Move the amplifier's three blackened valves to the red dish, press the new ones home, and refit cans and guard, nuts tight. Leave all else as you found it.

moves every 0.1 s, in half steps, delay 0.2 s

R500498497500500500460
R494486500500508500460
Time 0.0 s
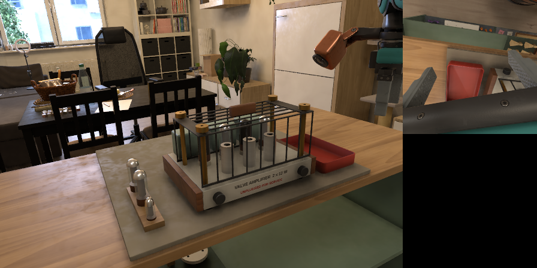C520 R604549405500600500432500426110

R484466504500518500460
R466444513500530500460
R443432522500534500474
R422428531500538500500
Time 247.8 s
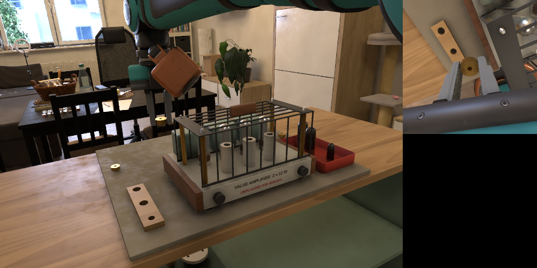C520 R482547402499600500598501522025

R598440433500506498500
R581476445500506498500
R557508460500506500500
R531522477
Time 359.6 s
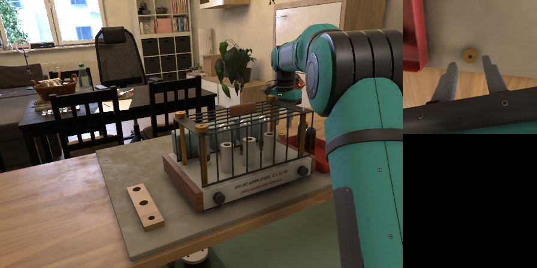C520 R571587492499600500428500570038

R500532497500468500500
R499534499500466500500
R500532497500464500500
R500528497500466500500
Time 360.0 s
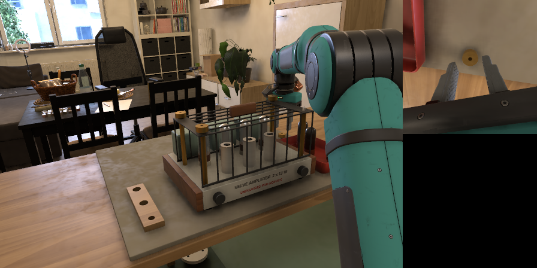C520 R571591492500600500421500561038

R501522497500476500500
R501518497
hold
hold
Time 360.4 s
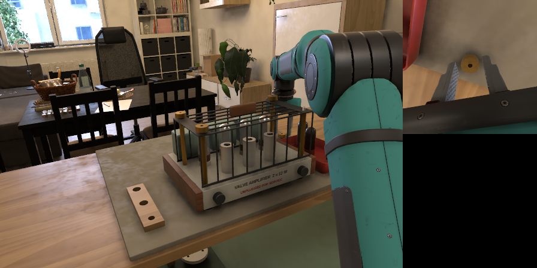C520 R571596492500600500412500547038

hold
hold
R499496498500500500462
hold
hold
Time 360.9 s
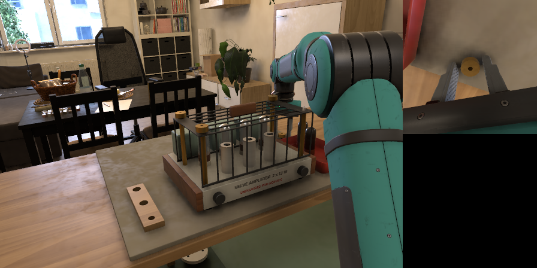C520 R571597492500600500411500546038

hold
R501494497500498500500
R500474496502490499500
R500450491502482499500
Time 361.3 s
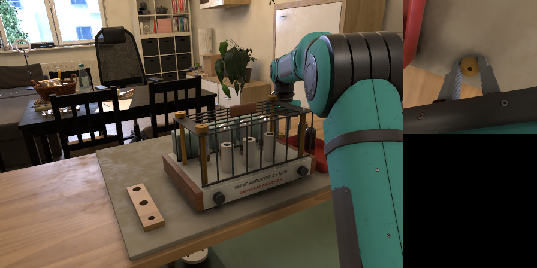C520 R570597492500600499411500546026

R497420477503470501500
R495398456501462502500
R493390431501456502500
R491390410500456500500
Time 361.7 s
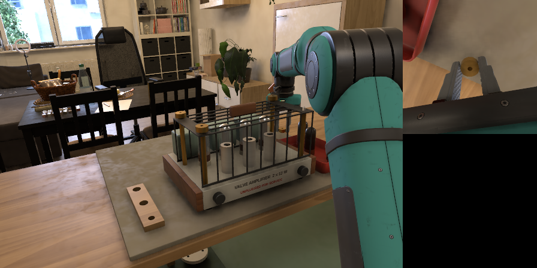C520 R570588490500600500406500533026

R491398394500456500500
R490404386498456500500
R490408382498454500500
R489408382498454500500
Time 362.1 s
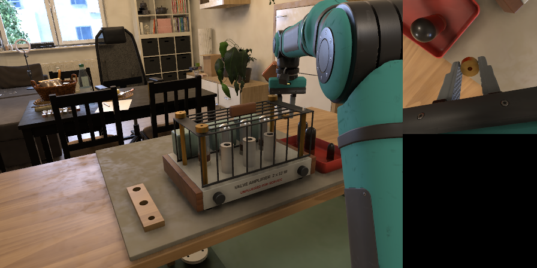C520 R569571475500600500400500509026

R489410380500454500500
R488410380500454500500
R488410380500454500500
R488410380500454500500
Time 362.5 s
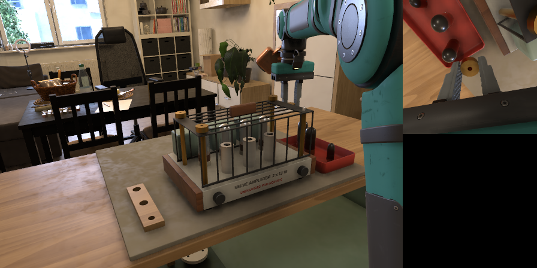C520 R567557456500600500401500484026

R489410380500456502500
R489412379499456502500
R488422378497456501500
R488440381498454499500
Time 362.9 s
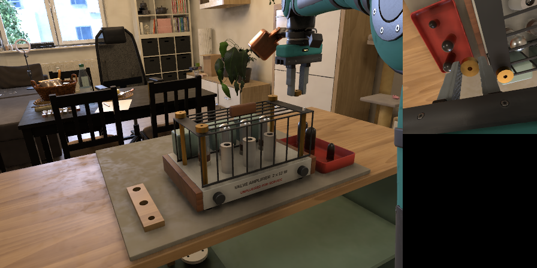C520 R565544438500600501409500460026

R490476402498454499500
R493508430500450500500
R498520462500424500500
R499516482500394500500
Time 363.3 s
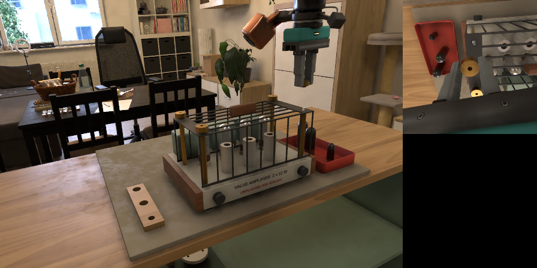C520 R563538421500600500422500437026

R500504492500370500500
R501500494498360501500
R501498497498358501500
R501496498498356501500
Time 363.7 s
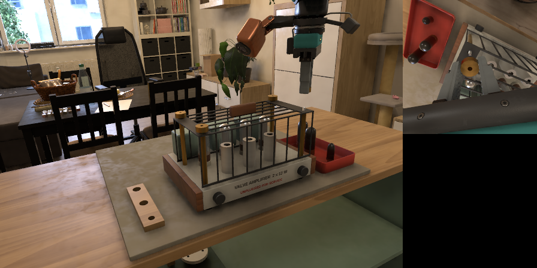C520 R563540419500600500474500403026

R500496498500356500500
R500496498500354500500
R499498497500354500500
R499498497501362498500
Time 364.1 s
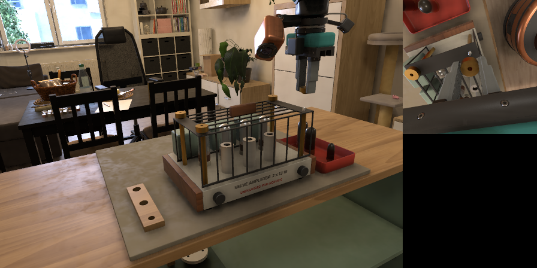C520 R563540420499600500551500414026

R500498497501400499500
hold
R501496497499478498500
hold
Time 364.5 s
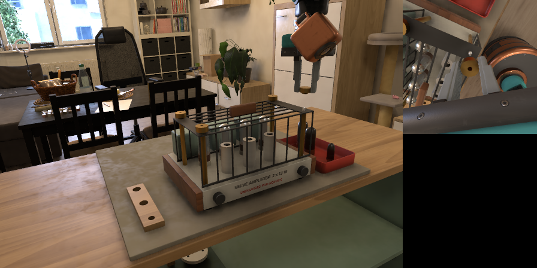C520 R563540420500600500591500460026

hold
hold
hold
R500512496
R500526496
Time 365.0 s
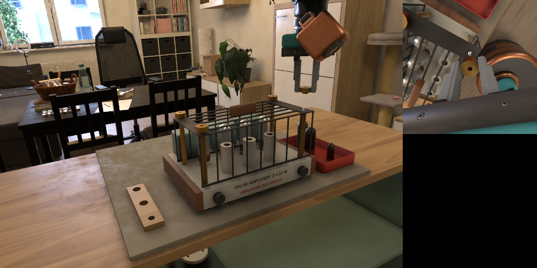C520 R563540420500600500593499462026

R500536496
R499532498
R499526498
R499520498
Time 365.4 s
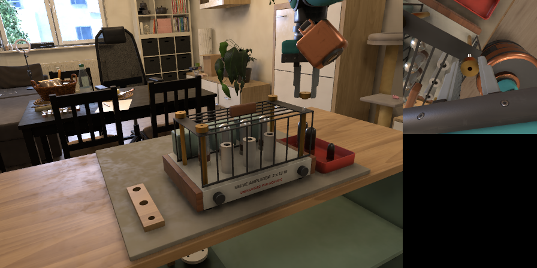C520 R563545419500600500593499462026

R501516497
R501514497
R501512497
R499508496501508502500
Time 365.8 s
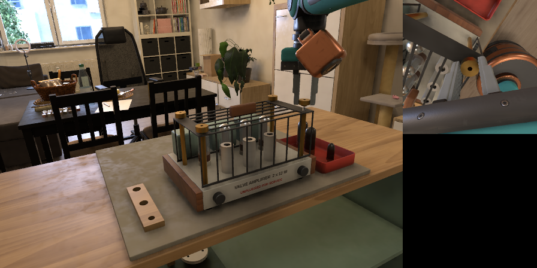C520 R563548420500600500593499462026

R499504496500546500500
R500500496500590500500
R501500497501626502500
R501500497501642502500
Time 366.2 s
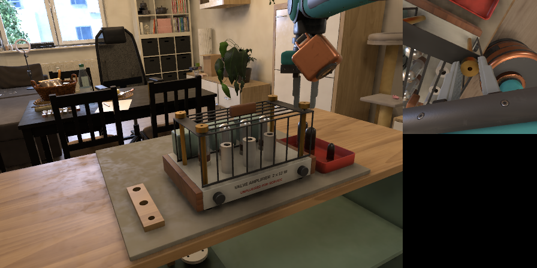C520 R564550420500600499584499445026

R500500497501648501500
R500500497500648500500
R499500497500650500500
R499500496500650500500
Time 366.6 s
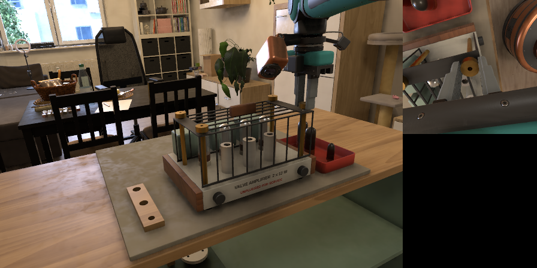C520 R564550420500600499520499402026

R500500496502650500500
R499500496502650500500
R498500496500650500500
R500500497500650500500
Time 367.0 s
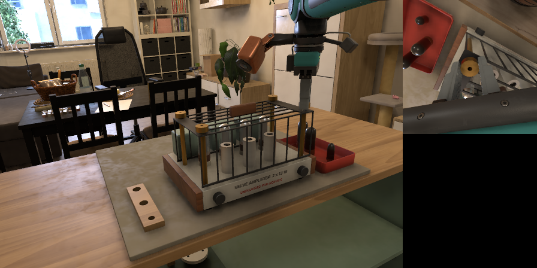C520 R564550419500600500442500418026

R500500497500650500500
R499500497501650498500
R499498497501650498500
R498498498500650500500
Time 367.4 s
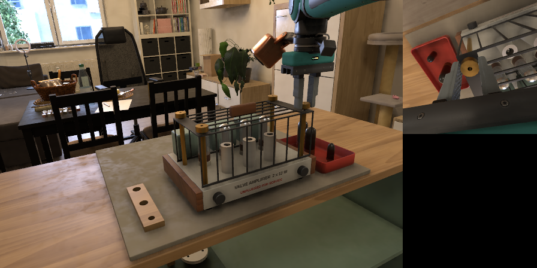C520 R563550419499600500401499487026

R500498498500650500500
R499498498500650500500
R499498498499650498500
R500498497499650498500
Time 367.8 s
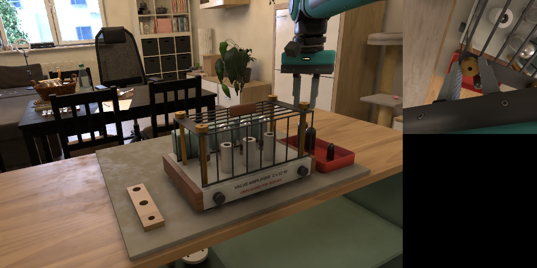C520 R563550419500600501423499564026

R500498497500650500500
R499498497500650500500
R501498498500650500500
R500498498498648500500
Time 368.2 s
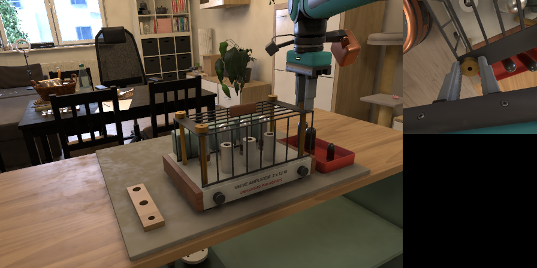C520 R563550420500600501496499600026

R500498498498648500500
R499498498498648501500
R501498497500650500500
R500498497500642500500
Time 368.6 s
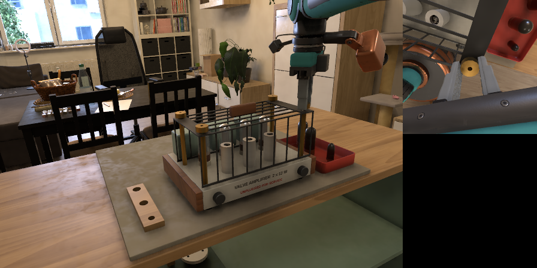C520 R563550420501600500570499571026

R499498497499604502500
hold
R500498498500524502500
hold
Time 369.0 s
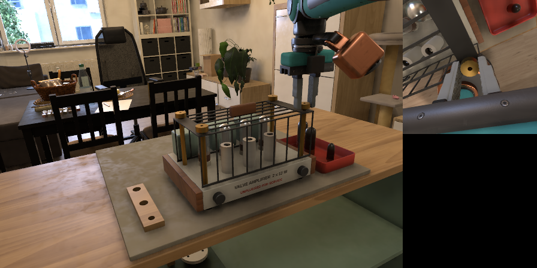C520 R563550420501600500599500516026

hold
hold
hold
R501498496500452500510
R499498496500406500508
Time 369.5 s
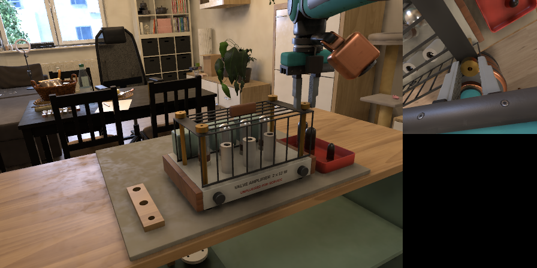C520 R563550420500600500599500512026

R499498496500368500500
R499496496502354501500
R499496497502350501500
R500496497502348501500
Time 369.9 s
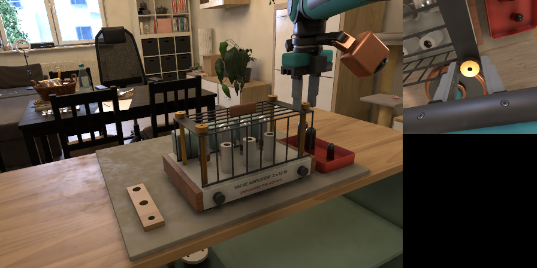C520 R563550419500600500582500557034

R500496497500350500500
R501498497500350500500
R501498498502350500500
R500498498502348500500
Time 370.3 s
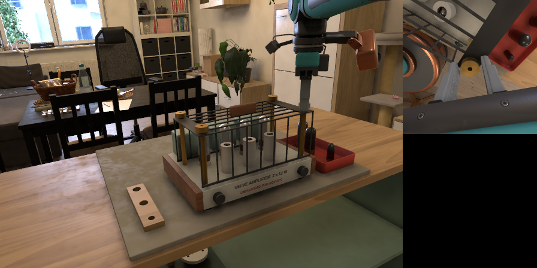C520 R563550420500600500513500599034

R501496496502348500500
R500496496502348501500
R499496497500350500500
R500498497500350500500
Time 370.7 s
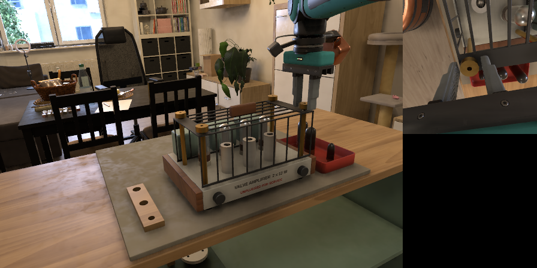C520 R563550420500600500435500576034

R501498497500350500500
R501498497501348502500
R499496496500348502500
R500496498500348502500
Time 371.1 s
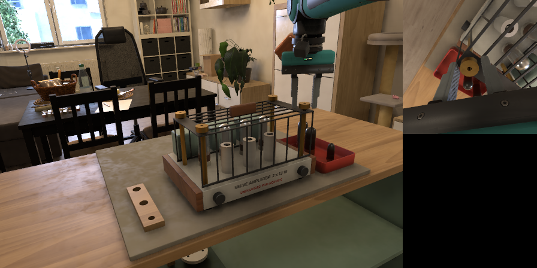C520 R563550420501600500400501503034

R501496498499350502500
R501498498500350500500
R500498497500350500500
R499498496500350500500
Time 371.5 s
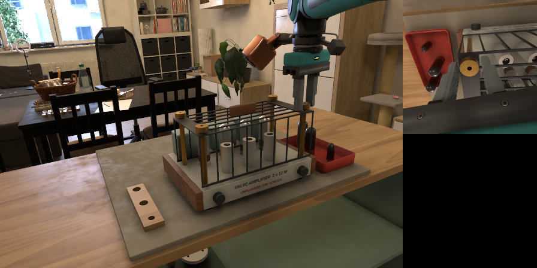C520 R563550420500600500431500428034

R500496496498348501500
R501498498498348500500
R500498498498348500500
R500498498500356500500
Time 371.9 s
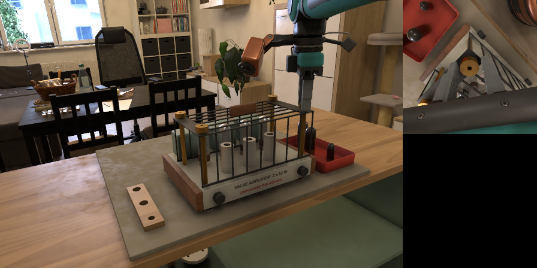C520 R563550419500600500507500400034

R499496497500396500500
R499496497500442500500
hold
R500498497
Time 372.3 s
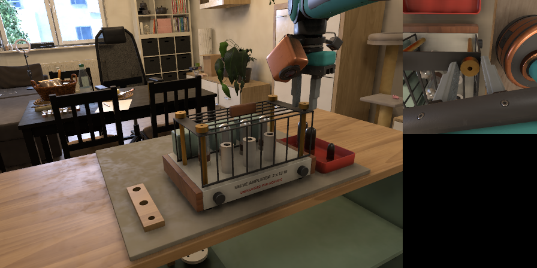C520 R563550419500600500571500430034

hold
R500498497500500500500
hold
R500498497500524500478
R500496497500568500500
R500496497500612500500
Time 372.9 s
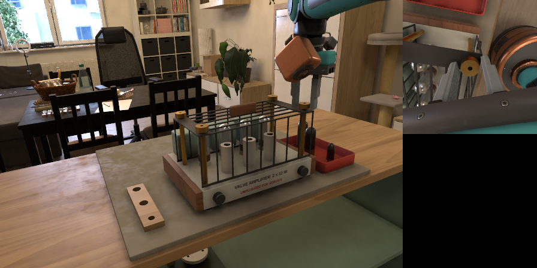C520 R563550420500600500575500434034

R500496497500638500500
R499496497500648500500
R501498498500650500500
R500498498500652500500
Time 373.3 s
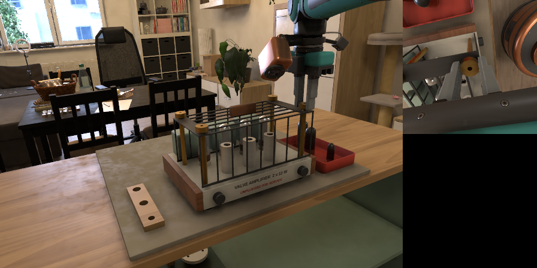C520 R563550419500600500527500404026

R500498498500652500500
R500498498500652500500
R501498497500650500500
R500498497500650500500
